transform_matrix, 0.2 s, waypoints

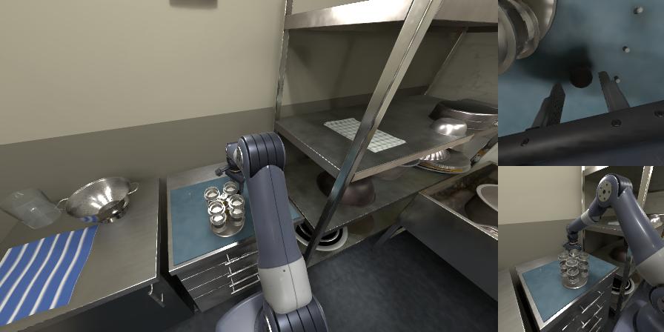R 595 -50 71, -1 0 -100, 91 42 -1, 49. Base. Camera 22 121 671, 73 -30 -61, -38 -93 0
matrix: -0.416 0.909 -0.009 0.595 0.909 0.416 -0.001 -0.050 0.003 -0.009 -1.000 0.071; gripper: 0.049
base: 0.000 0.000 0.000

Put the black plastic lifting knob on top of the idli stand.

matrix: -0.416 0.909 -0.009 0.596 0.909 0.416 -0.001 -0.049 0.003 -0.009 -1.000 0.071
